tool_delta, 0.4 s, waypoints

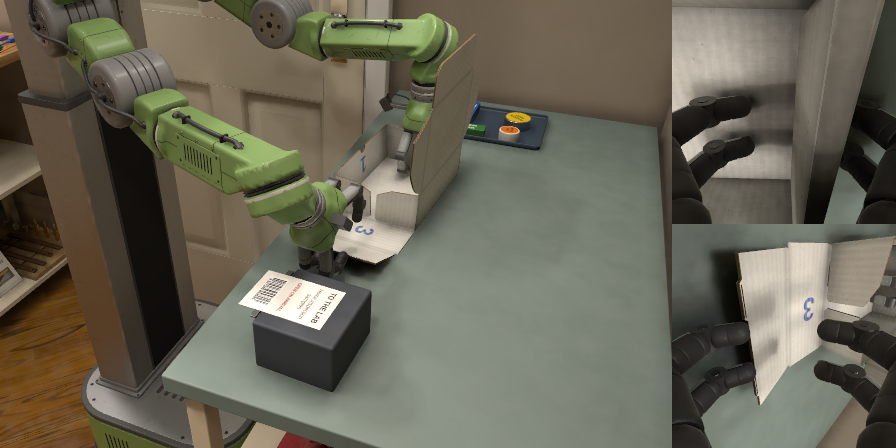R 9 553 801, 32 72 61, 33 -69 64, 47, tips 18 -31 130, 18 32 130, -18 32 130, -18 -31 129. L 168 597 1096, 0 100 -2, 47 1 89, 48, tips 18 32 131, 18 -31 130, -18 -31 130, -18 32 131. Base. Camera 597, 0 55 83, 100 0 0

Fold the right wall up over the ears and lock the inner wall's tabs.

R499527495483501501496t500504501i500500500m500499500r500502501 L502500514499500499511t500499500i500489506m500489504r500500500 B500500500
